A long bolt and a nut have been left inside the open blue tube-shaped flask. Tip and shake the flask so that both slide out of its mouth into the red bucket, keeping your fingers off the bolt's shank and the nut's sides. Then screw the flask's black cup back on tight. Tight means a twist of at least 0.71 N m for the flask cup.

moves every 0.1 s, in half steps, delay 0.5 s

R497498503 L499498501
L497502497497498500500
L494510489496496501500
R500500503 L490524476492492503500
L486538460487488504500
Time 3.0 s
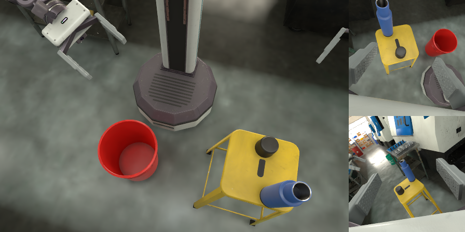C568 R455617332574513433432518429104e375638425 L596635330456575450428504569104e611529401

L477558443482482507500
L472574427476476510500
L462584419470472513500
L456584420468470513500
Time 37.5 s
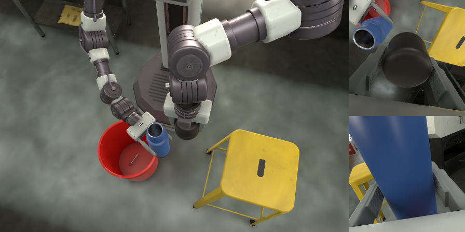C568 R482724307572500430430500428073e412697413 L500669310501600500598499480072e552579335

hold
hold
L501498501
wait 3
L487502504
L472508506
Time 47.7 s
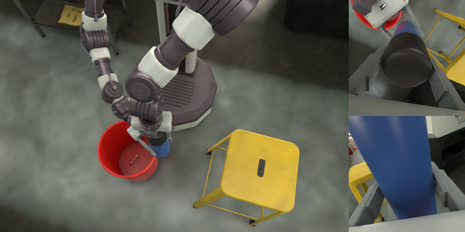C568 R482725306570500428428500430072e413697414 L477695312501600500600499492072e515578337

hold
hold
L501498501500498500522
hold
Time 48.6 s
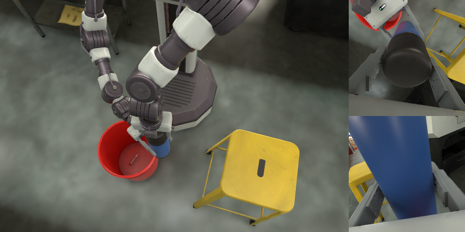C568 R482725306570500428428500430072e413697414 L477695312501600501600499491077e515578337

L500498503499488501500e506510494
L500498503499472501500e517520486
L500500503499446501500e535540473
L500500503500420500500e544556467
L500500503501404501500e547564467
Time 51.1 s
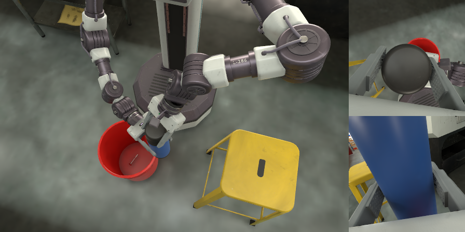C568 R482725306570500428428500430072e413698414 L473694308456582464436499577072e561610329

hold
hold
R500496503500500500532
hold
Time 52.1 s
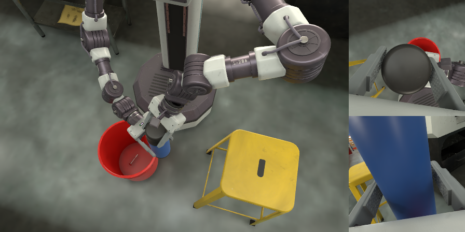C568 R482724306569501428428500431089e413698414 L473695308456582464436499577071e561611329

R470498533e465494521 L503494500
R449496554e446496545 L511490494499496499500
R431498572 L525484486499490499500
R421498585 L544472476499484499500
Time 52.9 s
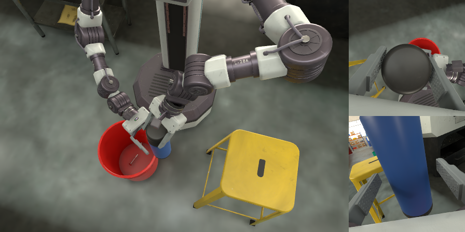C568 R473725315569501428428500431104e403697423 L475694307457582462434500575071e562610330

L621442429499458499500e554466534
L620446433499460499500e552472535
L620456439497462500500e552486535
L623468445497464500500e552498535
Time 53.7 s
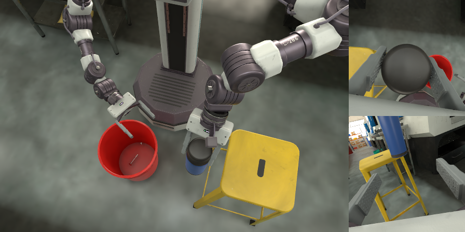C568 R461724328569501428428500431104e393695435 L514676284478582448407500538071e584600342

L623494461499474501500
L623496461499472501500
L617498464497474500500
R497498503 L607500469499476499500
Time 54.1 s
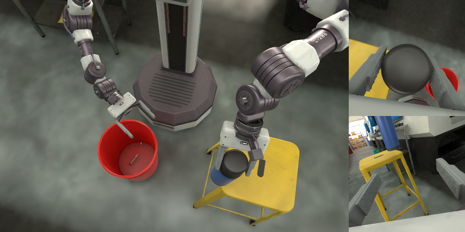C568 R461724328570501428428500430104e394695435 L538674274490582444402500518071e594601349

L589504473499480499500e506504506
L571512480499484499500e501502501
L549520487499488499500
L528524494
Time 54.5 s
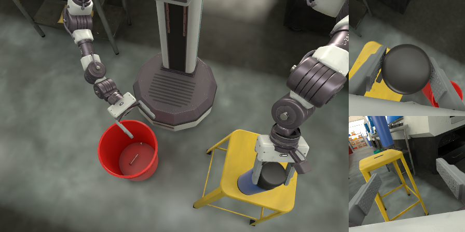C568 R461724328570501428428500430104e394695435 L562674266499582442400499500071e600604354

L510522499
L501516501
L499508504
hold
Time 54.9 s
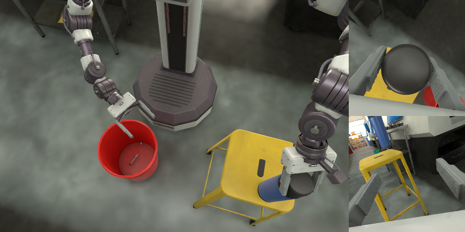C568 R461724328569501428428500430104e393695435 L578677262506581442401500489071e602606356

hold
L497496503
hold
hold
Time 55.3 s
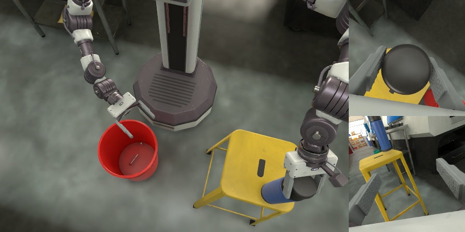C568 R461724328569501428428500431104e393695435 L579681261507581442401500488071e602607355

hold
hold
L496492504
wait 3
L500496503
L500500503
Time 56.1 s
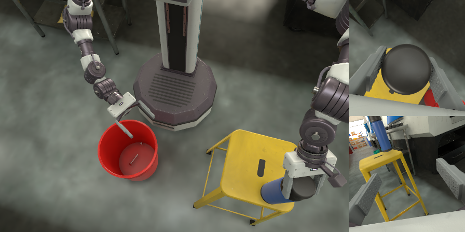C568 R461724328569501428428500431104e393695435 L579682261507582443401500488071e602607355

L499504504
L499506504
L499508504
L500508503
L499494504
hold
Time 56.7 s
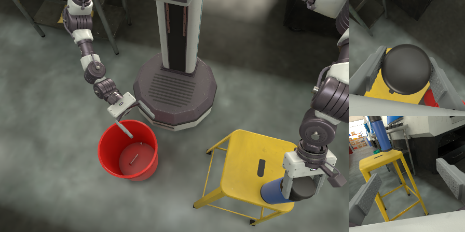C568 R461724328570501428428500430104e393695435 L579682261507581442401500488071e601608355

hold
hold
hold
hold
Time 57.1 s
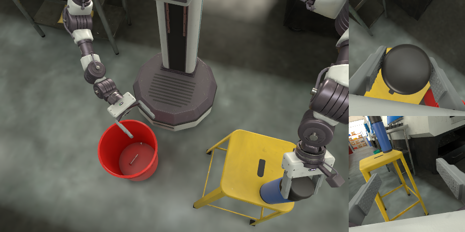C568 R461724328570501428428500430104e393695435 L579683261507581442401500488071e601608355

L499496501500500500533
hold
hold
hold
hold
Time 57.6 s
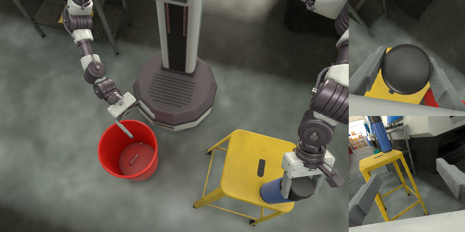C568 R461724328570501428428500430104e393695435 L579683261507581442401500488071e601608355

hold
hold
hold
hold
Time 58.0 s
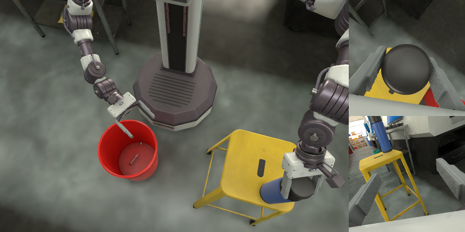C568 R461724328570501428428500430104e393695435 L579683261507582443401500488072e601608355

hold
L499498504
L497488514
L496474527
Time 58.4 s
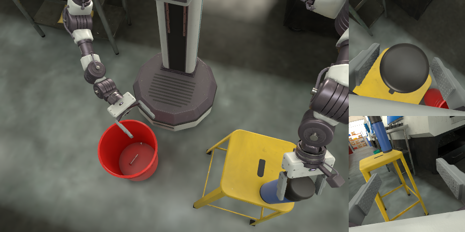C568 R461724328569501428428500431104e393695435 L579683261507582443401500488104e601608355

L493454550
L492442574
L489438593
L488444603
L488456595
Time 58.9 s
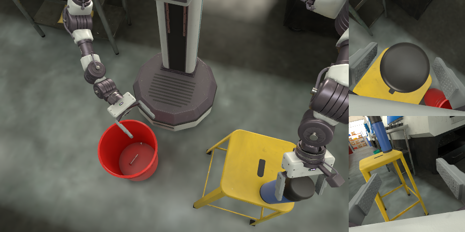C568 R461724328570501428428500430104e393695435 L579682262507582443401500488104e603608356

L490468575
L494482548
L497492523
hold
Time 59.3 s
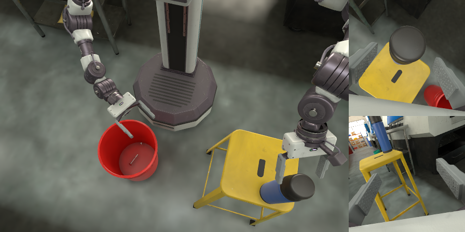C568 R461724328570501428428500430104e393695435 L577672276507581442401500488104e610607366

L497498503
hold
hold
hold
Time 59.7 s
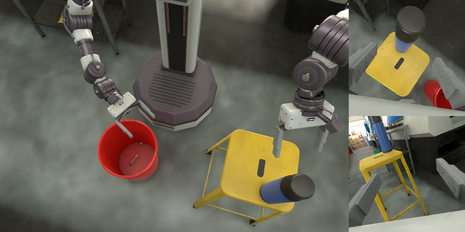C568 R461724328570501428428500430104e393695435 L576666289507581442401500488104e613608371

hold
hold
hold
hold
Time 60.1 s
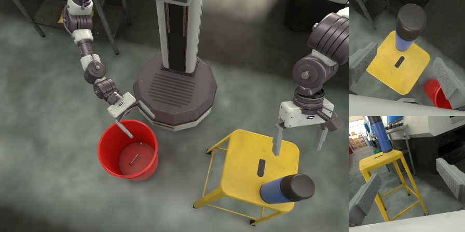C568 R461724328570501428428500430104e393695435 L576666289507582443401500488104e613608371

hold
hold
hold
hold
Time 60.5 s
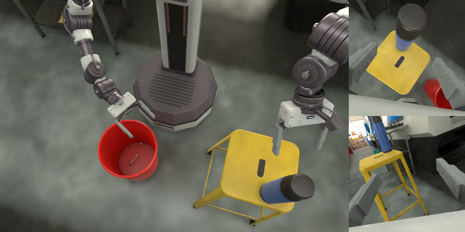C568 R461724328570501428428500430104e393695435 L576666289507582443401500488104e613608371

hold
hold
hold
hold
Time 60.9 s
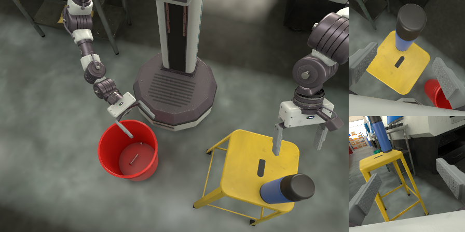C568 R461724328570501428428500430104e393695435 L576666289507582443401500488104e613608371

done
